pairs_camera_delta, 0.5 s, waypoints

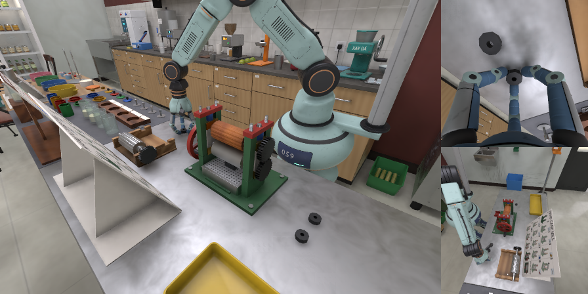R -163 -76 913, 2 85 52, -96 -13 26, 28, tips 0 -23 146, 20 11 146, -18 10 145. Base. Camera 424, -1 -85 -52

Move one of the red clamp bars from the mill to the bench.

position x=-3 y=-161 z=-101 rotation rx=+0.3 ry=+7.8 rz=+4.3 grip=+15 thumb thumb_x=+0 thumb_y=-7 thumb_z=+1 index index_x=+6 index_y=+4 index_z=+1 middle middle_x=-8 middle_y=+5 middle_z=+1 | base forward=+0 left=+0 turn_left=+0.0
